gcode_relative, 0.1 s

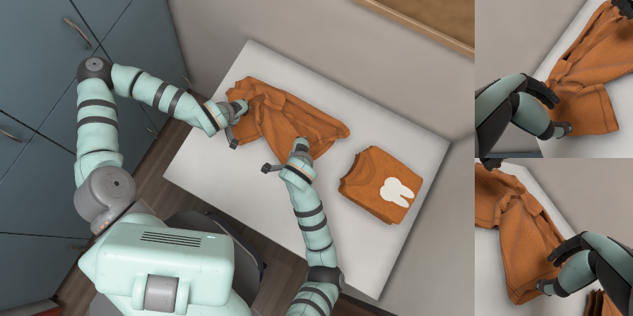R 483 23 77, 1 0 -100, 93 37 1, 32, tips 13 17 105, 17 62 106, 3 62 105. L 450 211 85, -3 0 -100, -100 -5 3, 33, tips 13 -16 104, 17 -62 105, 4 -62 105. Base. Camera 174 -37 1146, 17 16 -97, 68 -74 0

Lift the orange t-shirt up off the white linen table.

T1 G91 G1 X-2.4 Y0.4 Z-1.1 A0.0 B0.1 C-0.2 S32.0
T2 G91 G1 X-1.7 Y-0.4 Z-1.1 A0.0 B0.0 C0.0 S33.1
